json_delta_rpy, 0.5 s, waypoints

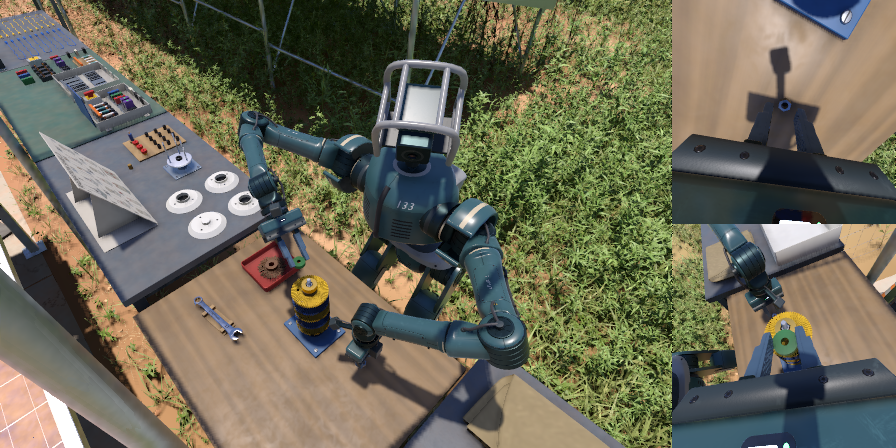R 402 -50 1069, 13 75 -64, 99 -17 0, 30. L 383 173 818, 0 -1 -100, -99 -17 0, 30. Base. Camera 748 479 1836, -47 -52 -72, -73 69 -2

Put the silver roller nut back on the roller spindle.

{"right": {"position": {"x": 7.5, "y": 41.4, "z": -9.5}, "grip": 0.00}, "left": {"position": {"x": -1.4, "y": -1.9, "z": -23.4}, "rotation": {"roll": 0.0, "pitch": 0.1, "yaw": 0.6}, "grip": 0.00}, "base": {"forward": -0.1, "left": 0.0, "turn_left": 0.0}}
